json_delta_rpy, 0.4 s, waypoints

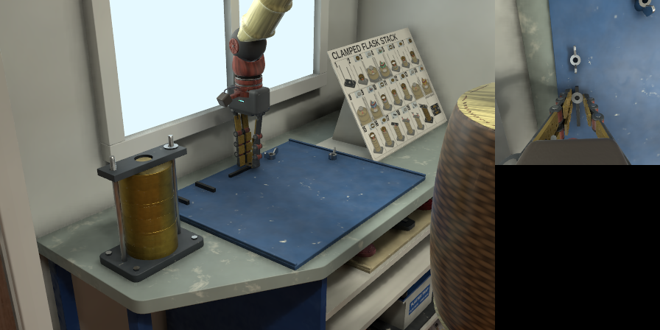R 766 -86 36, 1 0 -100, -100 -8 -1, 23. Base. Camera -200 819 568, 68 -63 -38, -69 -73 -3

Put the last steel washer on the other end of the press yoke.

{"arm": {"position": {"x": -35.1, "y": 103.9, "z": 104.4}, "grip": 0.00}, "base": {"forward": 0.1, "left": 0.0, "turn_left": 0.0}}
